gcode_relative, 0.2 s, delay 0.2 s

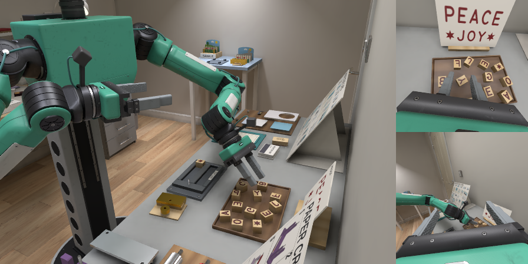R 545 -127 376, 28 96 -7, 96 -28 0, 110. L 666 133 74, 69 0 -73, 1 -100 1, 38. Base. Camera 1024 -542 562, -59 69 -41, 77 64 -3

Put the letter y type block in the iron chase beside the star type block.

T1 G91 G1 X0.2 Y-0.4 Z-0.1
T2 G91 G1 X2.8 Y-2.8 Z-6.2 A-0.3 B1.5 C12.4 S37.8
